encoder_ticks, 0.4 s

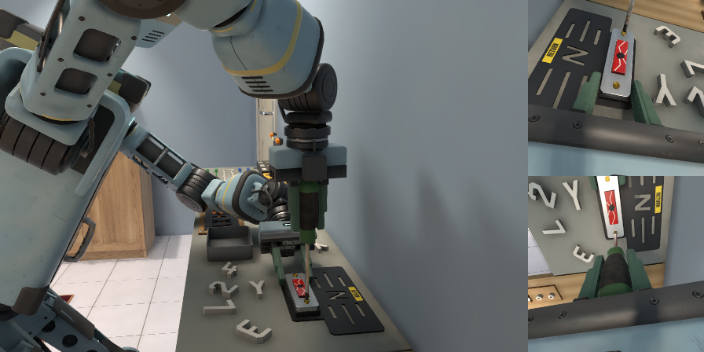R joints -3 135 25 117 -62 61 134, 446 -311 160, 1 0 -100, 100 -3 1, 29. L joints 74 1 -62 80 -103 52 -44, 457 -212 20, -8 -86 -50, -99 10 -1, 42. Torso joints 378. Base. Camera 235 -927 381, 22 95 -22, 97 -23 -1
2012,3581,2337,3385,1346,2746,3577,29,2894,2055,1341,2958,878,2642,1552,42,378,0,0,2048

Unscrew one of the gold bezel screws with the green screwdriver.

1975,3523,2403,3392,1294,2798,3076,0,2896,2055,1341,2958,878,2643,1553,30,378,0,0,2048
